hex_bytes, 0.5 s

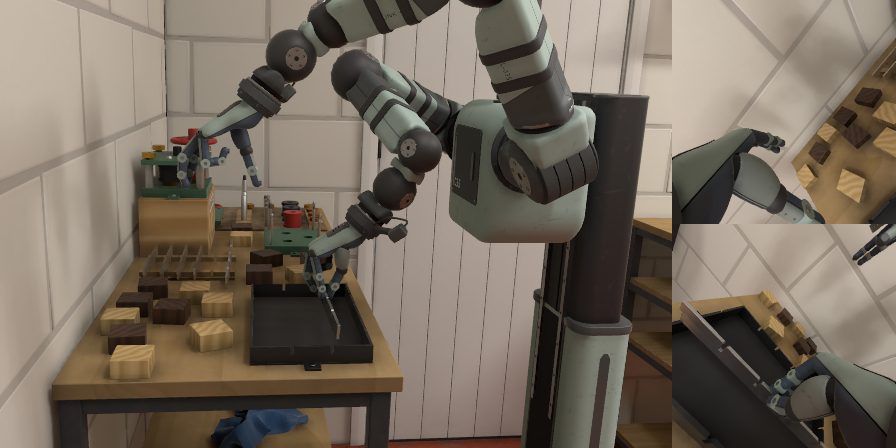R -8 341 1028, -7 100 0, -99 -7 -9, 0, tips 13 32 105, 19 43 106, 5 45 105, -8 36 47. L -160 150 943, 0 100 0, 99 0 11, 81, tips 13 11 103, 20 -89 104, 6 -89 105, -8 -34 56. Base. Camera 404, 1 22 98, 100 -3 0

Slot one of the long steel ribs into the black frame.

70980D809800800800FFF7F47F88068008008008008008008008008008027FE8018008008000008008008008008008008008008008008008007FF8D5800
